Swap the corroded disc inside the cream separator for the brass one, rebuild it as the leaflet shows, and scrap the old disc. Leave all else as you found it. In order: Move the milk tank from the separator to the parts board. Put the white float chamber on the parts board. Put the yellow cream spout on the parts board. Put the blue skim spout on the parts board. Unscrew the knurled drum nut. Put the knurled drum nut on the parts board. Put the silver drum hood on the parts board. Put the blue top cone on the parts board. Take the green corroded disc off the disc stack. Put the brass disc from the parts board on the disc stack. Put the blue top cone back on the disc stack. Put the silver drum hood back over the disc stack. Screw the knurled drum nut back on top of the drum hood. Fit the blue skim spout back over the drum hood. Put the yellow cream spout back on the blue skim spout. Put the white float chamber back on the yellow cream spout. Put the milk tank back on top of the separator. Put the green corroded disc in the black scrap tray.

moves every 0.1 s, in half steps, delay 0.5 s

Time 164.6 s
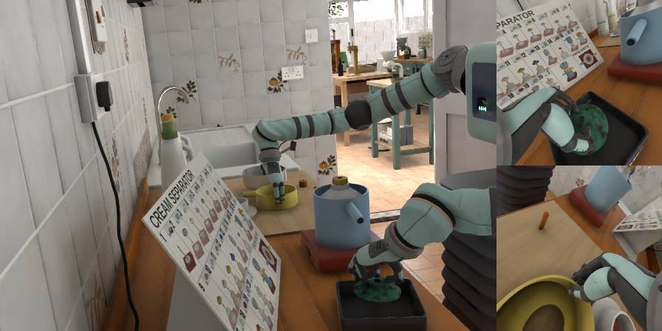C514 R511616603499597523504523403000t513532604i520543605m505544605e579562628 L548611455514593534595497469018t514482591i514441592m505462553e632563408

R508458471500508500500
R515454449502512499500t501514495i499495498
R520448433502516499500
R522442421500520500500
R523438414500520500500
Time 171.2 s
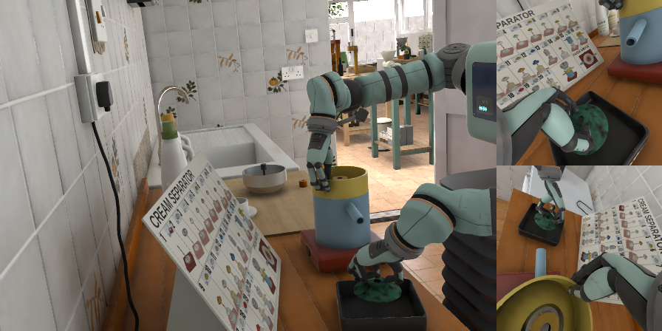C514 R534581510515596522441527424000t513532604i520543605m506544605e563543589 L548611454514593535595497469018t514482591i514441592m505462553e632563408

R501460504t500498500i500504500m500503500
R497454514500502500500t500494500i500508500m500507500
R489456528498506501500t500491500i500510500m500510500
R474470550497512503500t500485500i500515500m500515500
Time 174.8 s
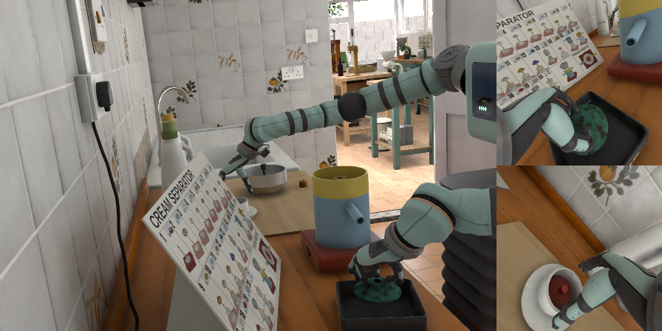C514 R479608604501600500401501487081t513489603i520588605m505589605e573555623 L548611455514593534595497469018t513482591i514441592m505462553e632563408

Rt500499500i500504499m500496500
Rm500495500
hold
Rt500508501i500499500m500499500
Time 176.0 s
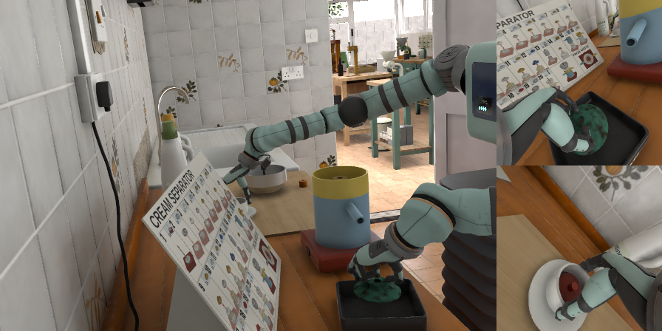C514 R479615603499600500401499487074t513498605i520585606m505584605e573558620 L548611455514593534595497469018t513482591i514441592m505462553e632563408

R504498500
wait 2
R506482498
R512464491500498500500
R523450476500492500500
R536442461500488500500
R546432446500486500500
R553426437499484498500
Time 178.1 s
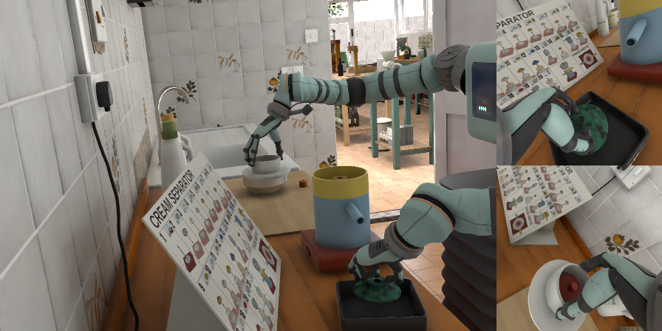C514 R506575571499600501410500457073t512498605i520584606m505583605e577545634 L548611455514593534595497469018t513482591i514441592m505462553e632563408

R565490424500478500500
R570492420499476498500
R570494420497476499500
R565496424498478501500
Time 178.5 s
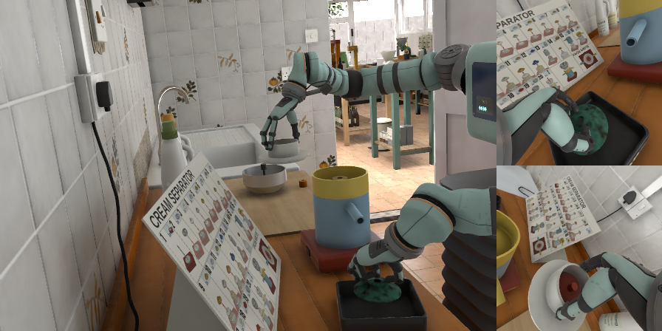C514 R517564557500600500416500446073t512498605i520584606m505583605e574539631 L548611455514593534595497469018t513482591i514441592m505462553e632563408

R557496436500482500500
R544498451499486498500
R529506470499490498500
R517512487500494500500
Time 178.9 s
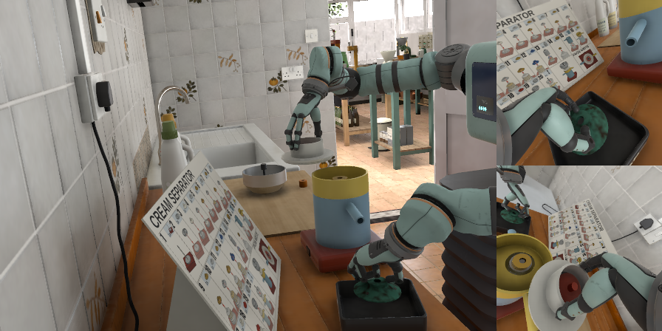C514 R531562540500600501427500432073t512498605i520584606m505583605e570538624 L548611455514593534595497469018t513482591i514441592m505462553e632563408

R507508497498498501500
R503502503
hold
hold
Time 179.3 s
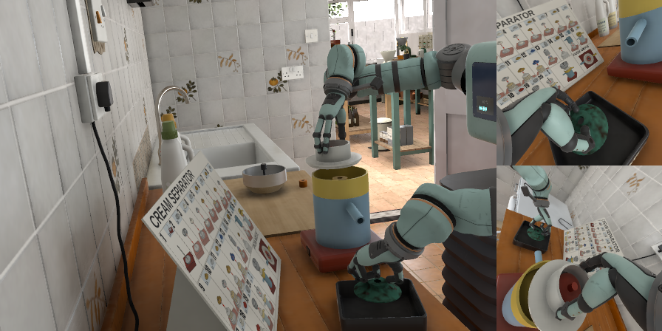C514 R543562525500600500437500423073t512498605i520584606m505583605e566537614 L548611454514593535595497469018t513482591i514441592m505462553e632563408

hold
hold
hold
R501496504
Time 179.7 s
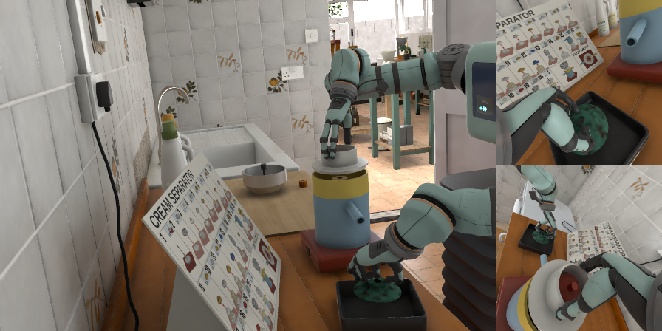C514 R545564523500600500439500421073t512498605i520584606m505583605e566539613 L548611455514593535595497469018t513482591i514441592m505462553e632563408

hold
R501496504
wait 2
R501506504501500502500
R501514504
R503516503501500502500
R503514503
R503508503
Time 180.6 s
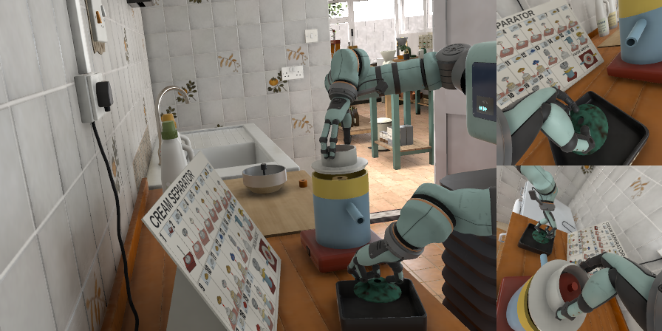C514 R545564523500600500439500421073t512498605i520584606m505583605e566539613 L548611455514593535595497469018t513482591i514441592m505462553e632563408

hold
hold
hold
R501502502t500509501i499496501m501494500
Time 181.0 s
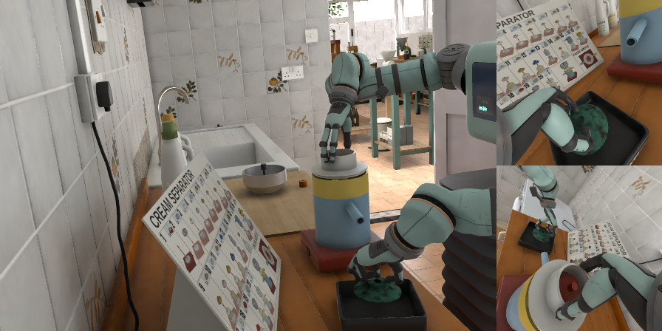C514 R545567523499600500438499421073t512498605i520584606m505583605e566541613 L548611454514593535595497469018t513482591i514441592m505462553e632563408

R501506502t499500500i500499500m500499500
R503502503t500499500i500501500m500501500
R503500503t500499500i500502499m500502500
R501496504t500499500m500502500
R501490504t500498500m500503500
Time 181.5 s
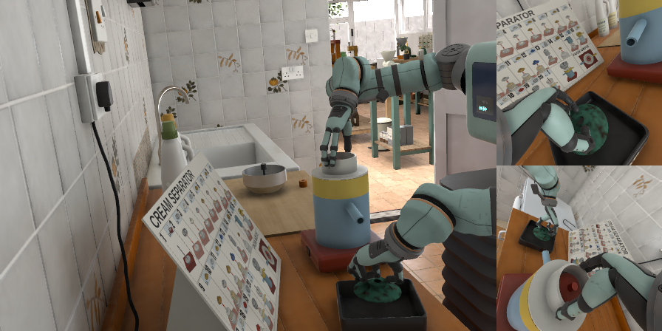C514 R545569523498600500439499421073t512498605i520584606m505583605e566542614 L548611454514593535595497469018t513482591i514441592m505462553e632563408

R502474506t500497499m500504500e497490499
R502460510502498499500t501501500i500503499m500497500e497482503
R498460529504490500500m500490500
R491468550507484502500i500504499m500488500
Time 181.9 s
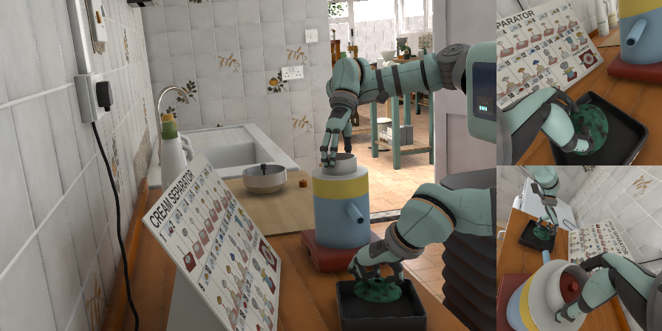C514 R545569523498600500438499421078t512495604i520587605m505584605e566543613 L548611454514593535595497469018t513482591i514441592m505462553e632563408

R485478574509476501500m500488500
R480490595513470500500m500488500
R478500605515468501500m500488500
R478506605515468501500t500506501i500498501m500500499e531506554
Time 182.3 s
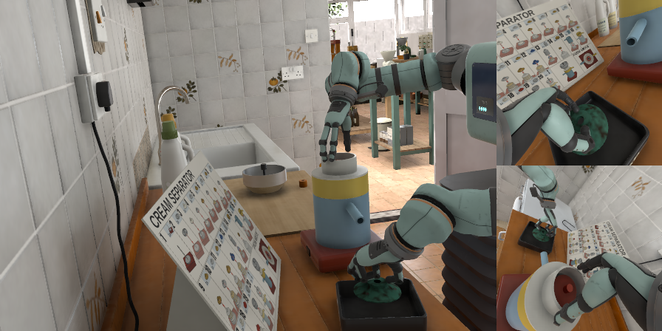C514 R544565524499600501439500421080t512493604i520584606m505587605e566540614 L548611454514593535595497469018t513482591i514441592m505462553e632563408

R479514602515468501500t500515501i500493502m500499499e530510546
R480522600515468501500t500506500i500495500m500496500e531512544
R481530597515468501500t500507500i500492500m500496501e529514536
R481534597515468499500t500508499i500492499m500496500
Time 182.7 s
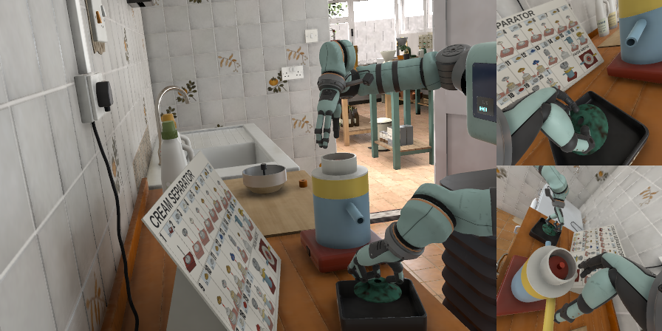C514 R541560539497600508454505412073t513494604i520587605m505572605e570537625 L548611454514593535595497469018t513482591i514441592m505462553e632563408

R479536598515470501500t500510500i500490500m500498500
R479536598515470501500t500510500i500490500
R481538597515470501500t500504500i500489500
R483536596515468501500t500503500i500491500
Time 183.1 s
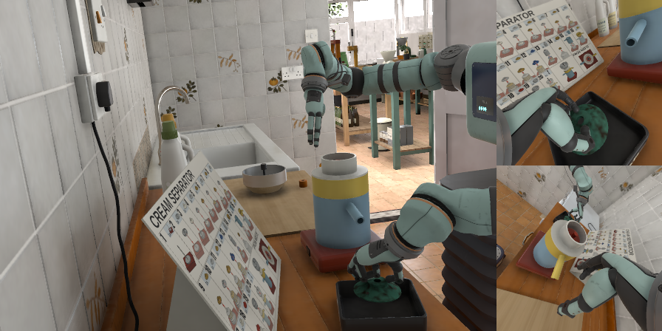C514 R536564562493598517477515404058t513504605i520582606m505567605e577539636 L548611455514593535595497469018t513482591i514441592m505462553e632563408

R483536596516468503500t500502500i500495500
R480536595516470503500t500504499i500498499m500497499
R481536597517470500500t500512498i500495499m500494499
R481536597515470501500t499500500i501500500m501500500
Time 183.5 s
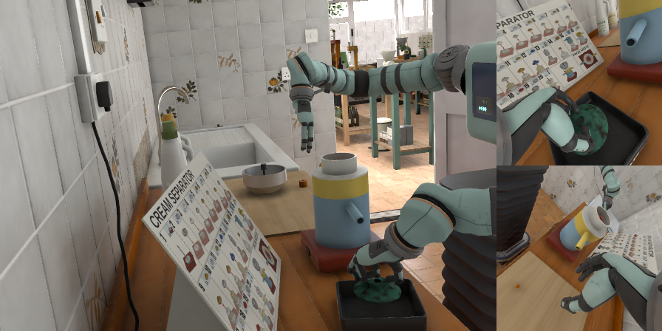C514 R531572583488596525500525403042t513512605i520571606m505563605e584541644 L548611455514593535595497469018t513482591i514441592m505462553e632563408

R480536595515468501500t500497500
R480536595516468503500m500503501e500522496
R480536595516470503500
R482536594516470503500
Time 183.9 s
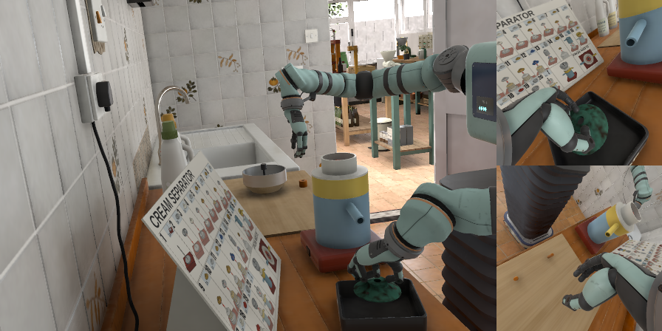C514 R526580605481593531522535409034t513516605i519563606m505563605e588543647 L548611455514593534595497469018t513482591i514441592m505462553e632563408

R483534590516472503500
R485530578513474501500
R490528553511482500500
R495526527507490502500
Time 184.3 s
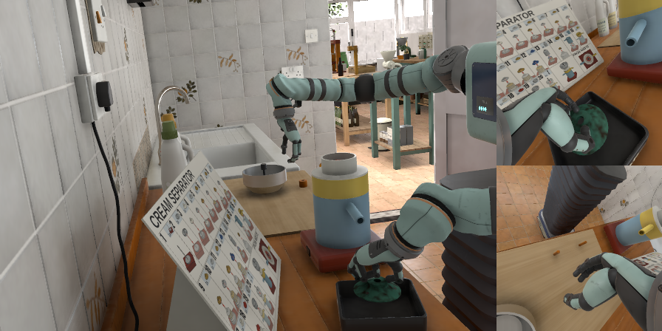C514 R521589626473590535543544421033t513517604i520563605m506562605e590546648 L548611455514593534595497469018t513482591i514441592m505462553e632563408

R499514509
hold
R502496499
hold
